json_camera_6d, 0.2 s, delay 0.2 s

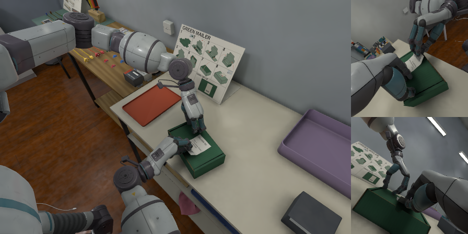R 35 119 785, 67 6 74, 47 -80 -37, 0, tips 21 47 153, 29 64 154, 6 64 155. L 74 37 873, 8 65 76, -46 -65 60, 30, tips 22 -33 153, 30 -83 154, 6 -83 154. Base. Camera 778, -7 -65 -75
{"right": {"position": [0.035, 0.119, 0.785], "rotation": [-0.574, -0.596, 0.561, 0.474, -0.801, -0.366], "gripper": 0.000, "thumb": [0.021, 0.047, 0.153], "index": [0.029, 0.064, 0.154], "middle": [0.006, 0.064, 0.155]}, "left": {"position": [0.074, 0.037, 0.873], "rotation": [-0.882, 0.400, -0.250, -0.465, -0.648, 0.604], "gripper": 0.030, "thumb": [0.022, -0.033, 0.153], "index": [0.030, -0.083, 0.154], "middle": [0.006, -0.083, 0.154]}, "base": [0.000, 0.000, 0.000]}

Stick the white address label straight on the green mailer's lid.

{"right": {"position": [0.041, 0.102, 0.772], "rotation": [-0.573, -0.597, 0.562, 0.475, -0.801, -0.366], "gripper": 0.000, "thumb": [0.022, 0.057, 0.150], "index": [0.029, 0.059, 0.152], "middle": [0.006, 0.061, 0.153]}, "left": {"position": [0.075, 0.040, 0.875], "rotation": [-0.882, 0.400, -0.251, -0.465, -0.649, 0.602], "gripper": 0.030, "thumb": [0.022, -0.033, 0.154], "index": [0.030, -0.083, 0.155], "middle": [0.006, -0.083, 0.154]}, "base": [0.000, 0.000, 0.000]}
